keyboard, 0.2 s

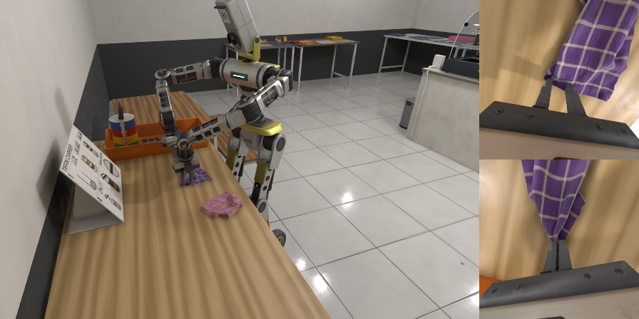R -320 732 1376, 16 97 -19, -68 -3 -73, 2. L -239 733 1156, -5 99 11, 89 -1 46, 26. Base. Camera 760, 0 48 88, 100 0 0

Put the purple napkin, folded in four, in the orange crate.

R> z2 L> a3 f3 w3
